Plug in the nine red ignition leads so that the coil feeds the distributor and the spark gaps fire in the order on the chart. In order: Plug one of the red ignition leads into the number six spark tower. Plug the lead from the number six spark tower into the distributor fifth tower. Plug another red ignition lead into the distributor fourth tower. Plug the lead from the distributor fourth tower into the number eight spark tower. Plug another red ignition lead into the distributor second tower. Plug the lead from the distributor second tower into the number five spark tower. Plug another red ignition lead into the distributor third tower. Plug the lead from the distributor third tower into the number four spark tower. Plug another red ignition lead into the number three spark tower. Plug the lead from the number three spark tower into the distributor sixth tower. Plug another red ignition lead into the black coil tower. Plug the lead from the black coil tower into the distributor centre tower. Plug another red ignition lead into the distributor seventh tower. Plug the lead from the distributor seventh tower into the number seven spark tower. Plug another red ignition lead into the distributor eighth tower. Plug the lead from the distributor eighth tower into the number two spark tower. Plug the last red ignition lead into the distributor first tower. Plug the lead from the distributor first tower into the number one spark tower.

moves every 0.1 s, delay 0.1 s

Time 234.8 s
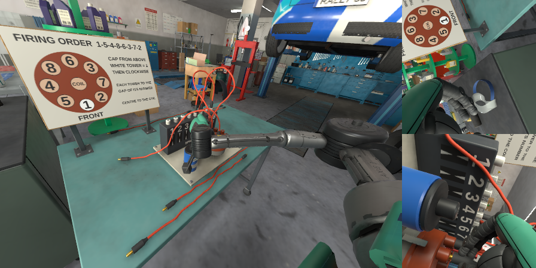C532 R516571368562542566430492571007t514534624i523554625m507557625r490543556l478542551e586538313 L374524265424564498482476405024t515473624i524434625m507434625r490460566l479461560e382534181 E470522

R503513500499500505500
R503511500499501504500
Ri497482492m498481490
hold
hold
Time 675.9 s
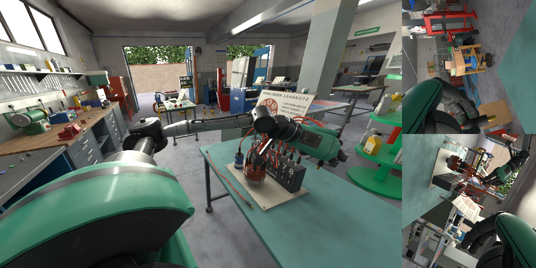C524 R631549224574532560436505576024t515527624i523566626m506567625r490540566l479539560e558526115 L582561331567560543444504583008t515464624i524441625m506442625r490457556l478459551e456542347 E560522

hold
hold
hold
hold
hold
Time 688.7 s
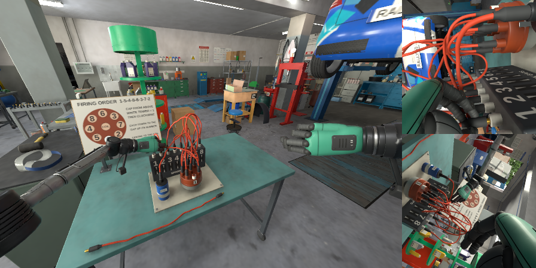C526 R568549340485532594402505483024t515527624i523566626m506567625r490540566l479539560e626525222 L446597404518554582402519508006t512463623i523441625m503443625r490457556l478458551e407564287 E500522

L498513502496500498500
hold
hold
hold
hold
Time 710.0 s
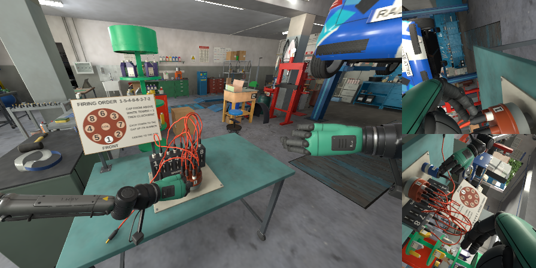C526 R568549340485532594402505482024t515527624i523566626m506567625r490540566l479539560e626525222 L477605347507555583400508503024t515473624i524434626m506434625r490460566l479461560e385540270 E500522

L448507486486514498500e482497465
L447509490484514500500e489500475
L445512493482514503500e494505485
L442513494480514506500e499504497
L443515494479513509500
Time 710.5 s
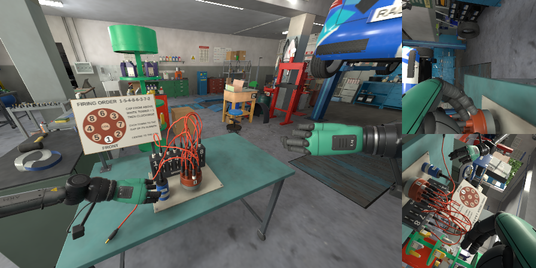C526 R568549340485532594402505482024t515527624i523566626m506567625r490540566l479539560e626525222 L451609339528573562404514526024t515473624i524434626m507434625r490460566l479461560e375540253 E500522

L445514496478513511500
L451516497477512512500
L456519497477511512500
L464525496477510513500
L472529496478509513500e527512541
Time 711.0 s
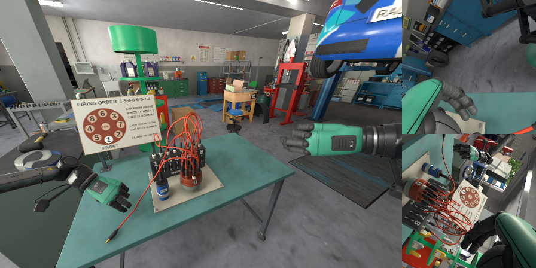C526 R568549340485532594402505483024t515527624i523566626m506567625r490540566l479539560e626525222 L427617335524593528410511542024t515473624i524434626m507434625r490460566l479461560e380540263 E500522

L483528497482508511500e525520532
L492524497487506508500
L498515497492503504500
L499506498497501502500
hold
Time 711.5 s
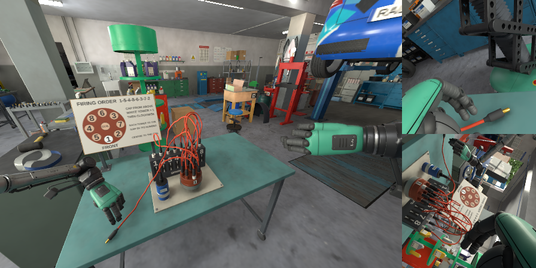C526 R568549340485532594402505483024t515527624i523566626m506567625r490540566l479539560e626525221 L416630332509599494415511551024t515473624i524434626m507434625r490460566l479461560e391547277 E500522

hold
L503505495501501500500
L505510490503501499500
L506513487503502499500
L505512487503502499500
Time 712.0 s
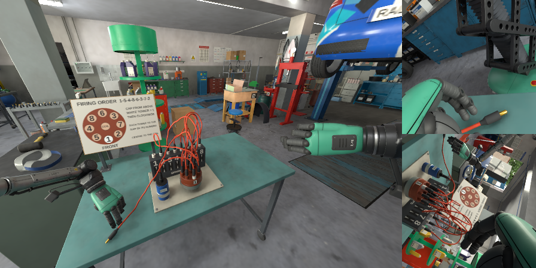C526 R568549340485532594402505482024t515527624i523566626m506567625r490540566l479539560e626525221 L417633330509600496415510552024t515473624i524434626m507434625r490460566l479461560e390547276 E500522

L502511490
L499510494
L498510497
L499509499
L500508500
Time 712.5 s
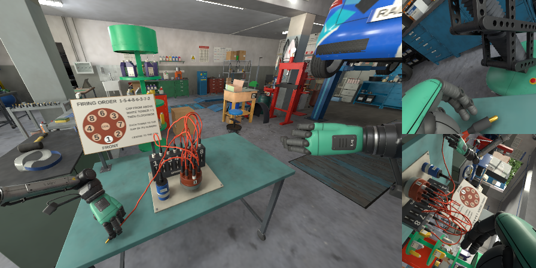C526 R568549340485532594402505482024t515527624i523566626m506567625r490540566l479539560e626525222 L418639326510600498416509554024t515473624i524434626m507434625r490460566l479461560e388549274 E500522

L500506500
L500503500
hold
hold
L499499499501500499500t500498500i500502500m500501500
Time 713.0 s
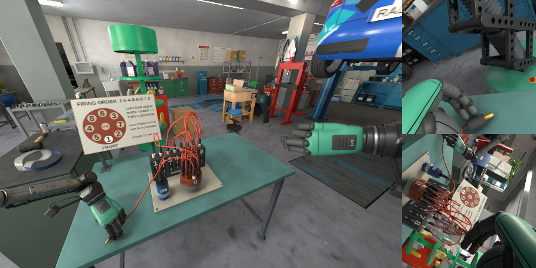C526 R568549340485532594402505483024t515527624i523566626m506567625r490540566l479539560e626525222 L418641326510599498416509554024t515473624i524434626m507434625r490460566l479461560e389550275 E500522

L499498499t501496499i500503499m500502499l500500499
Lt500499500i500503500m500502500l500501500
Lt500497500i500505500m500505500
Lt500498501
Lt500497500i500505500m500505500l501500500
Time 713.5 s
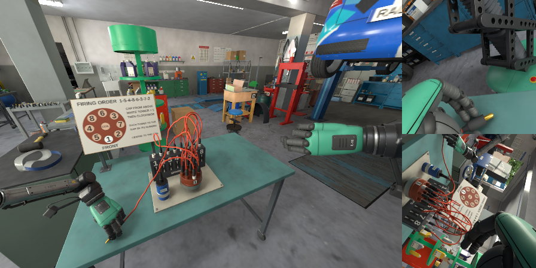C526 R568549340485532594402505483024t515527624i523566626m506567625r490540566l479539560e626525222 L417641325511599499416510554017t515470624i524438626m507438625r490460566l478461560e388550274 E500522

Lt500496500i500506500m500505500
Lt500501500i500502500m500505500
Lt501493498i499503498m500502498
Lt502483495i498507497m499505497r500500497l500500498
Lt503473490i498511496m499509495
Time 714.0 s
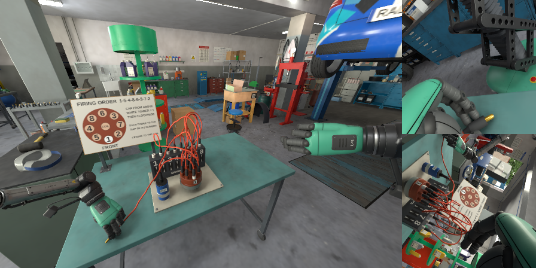C526 R568549340485532594402505483024t515527624i523566626m506567625r490540566l479539560e626525222 L417641325511599499416510554012t515469624i523442625m507442625r490460566l479461560e388550274 E500522

Li498512496m499510495r500500497l501500497
Li498513495m499512494r500500497l501499497
hold
Lr500500497l500500498
Lr500500497l500500498
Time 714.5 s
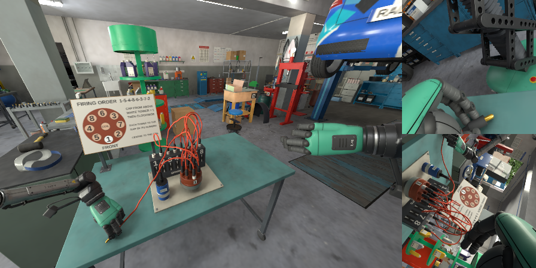C526 R568549340485532594402505483024t515527624i523566626m506567625r490540566l479539560e626525222 L417641325511599499416510554009t515466624i523442625m505442625r490460561l479460555e388550274 E500522

hold
L500497500r500499497l500499498
L501492500
L501486500502499499500
L502480501504499499500t502476491r499499499l500499499
L503466504506498498500
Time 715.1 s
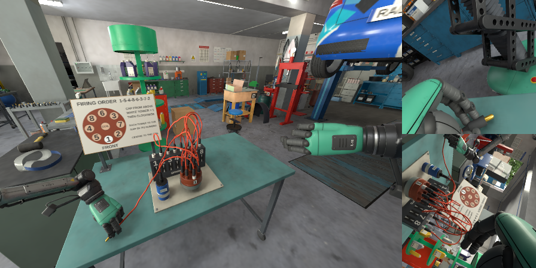C526 R568549340485532594402505482024t515527624i523566626m506567625r490540566l479539560e626525221 L418638325511599500416509554009t515466624i523442625m505442625r490459557l479460553e387548272 E500522

L504453506509497497500
L503447507513495495500r500499499l500499499
L502448509516494494500
L501452511519494494500
L500457512520494493500
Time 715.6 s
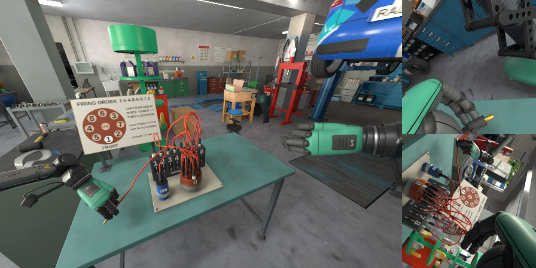C526 R568549340485532594402505482024t515527624i523566626m506567625r490540566l479539560e626525222 L419615330516596521413504549009t514466624i523442625m505442625r490458556l478458551e378541258 E500522

L499462514520494493500
L500465515520494493500
L501467518521494493500
L501469520521494493500
L501471523520493493500
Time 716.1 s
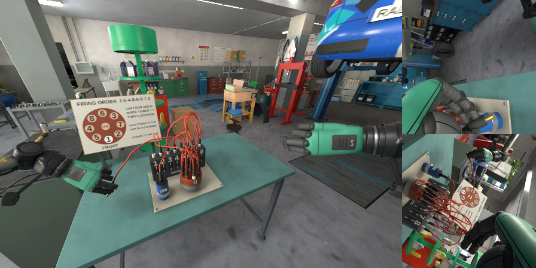C526 R568549340485532594402505482024t515527624i523566626m506567625r490540566l479539560e626525222 L420595338523582553409499541009t514466624i523442625m505442625r490458556l478458551e372541244 E500522

L502473527520493494500
L504476532521494494500
L506478537521494493500
L508482542520494493500e504497519
L512486547519494494500e508498529
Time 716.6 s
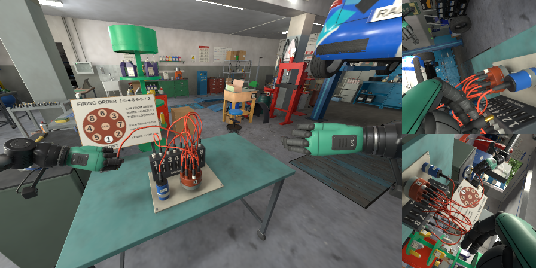C526 R568548340485532594402505483024t515527624i523566626m506567625r490540566l479539560e626525222 L422579356523551583404498527009t514466624i523442625m505442625r490458556l478458551e372541243 E500522

L515493551516495496500e512501536
L517503552513496497500
L519510551510496497500
L520519547508497497500
L520529540
